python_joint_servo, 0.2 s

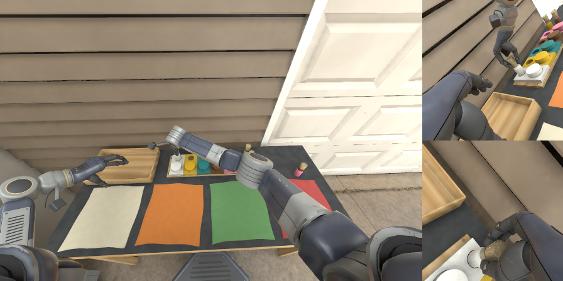R joints -18 66 -65 41 32 -57 43, 606 167 88, 0 1 -100, 94 34 0, 19, tips 15 28 124, 24 61 125, 6 61 125, -10 43 56, -22 42 51. L joints 96 43 -66 88 96 -77 -66, 442 387 152, 32 -27 -91, -69 58 -42, 96, tips 15 12 123, 21 -106 124, 4 -106 125, -13 -107 122, -28 -104 102. Torso joints 610. Base. Camera 114 -1 673, 70 -3 -72, -4 -100 0
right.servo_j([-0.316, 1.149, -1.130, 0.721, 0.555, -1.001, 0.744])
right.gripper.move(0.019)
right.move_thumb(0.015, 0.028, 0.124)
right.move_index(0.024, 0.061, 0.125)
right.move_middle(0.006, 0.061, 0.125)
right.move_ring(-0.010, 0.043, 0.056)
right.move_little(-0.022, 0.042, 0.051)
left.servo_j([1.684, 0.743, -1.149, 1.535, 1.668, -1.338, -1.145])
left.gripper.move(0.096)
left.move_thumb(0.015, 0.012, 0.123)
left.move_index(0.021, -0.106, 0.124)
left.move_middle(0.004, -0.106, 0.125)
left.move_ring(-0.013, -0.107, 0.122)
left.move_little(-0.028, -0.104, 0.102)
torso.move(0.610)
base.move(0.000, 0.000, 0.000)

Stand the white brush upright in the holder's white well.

right.servo_j([-0.319, 1.144, -1.130, 0.711, 0.551, -0.991, 0.745])
right.gripper.move(0.004)
right.move_thumb(0.017, 0.041, 0.120)
right.move_index(0.023, 0.054, 0.123)
right.move_middle(0.006, 0.055, 0.122)
right.move_ring(-0.011, 0.042, 0.056)
